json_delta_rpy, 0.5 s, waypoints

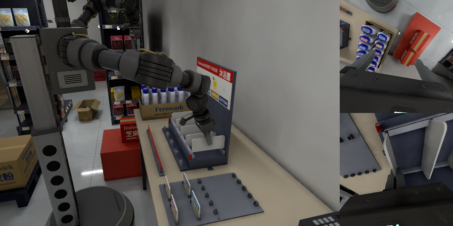R 543 -502 115, 28 -6 -96, 21 98 0, 3. L 494 343 449, 0 0 -100, 0 100 0, 110. Base. Camera 25 -1207 607, 39 84 -38, 90 -43 -1

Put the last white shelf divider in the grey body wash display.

{"right": {"position": {"x": 2.0, "y": -1.6, "z": -19.1}, "grip": 0.00}, "left": {"position": {"x": -0.3, "y": -0.2, "z": 0.2}}}
